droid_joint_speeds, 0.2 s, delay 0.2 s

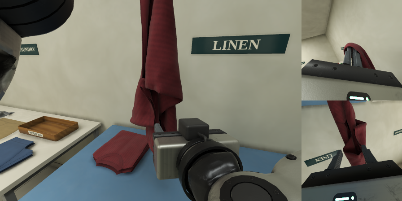R joints 121 15 -99 136 -149 87 -69, 393 61 1257, 90 41 -17, -41 91 0, 59. L joints 144 -2 -112 46 -142 92 30, 538 155 1656, 63 73 26, 72 -41 -57, 5. Torso joints 488. Base. Head 18 18. Camera 129 29 1405, 91 29 -31, 31 -95 0

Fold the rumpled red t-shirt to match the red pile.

[0.00, 0.01, 0.00, 0.01, 0.00, 0.00, 0.00, 0.46, 0.00, 0.01, 0.00, 0.02, -0.01, 0.01, 0.03, 0.97, 0.000, 0.000, 0.000, 0.00, 0.00, 0.00]
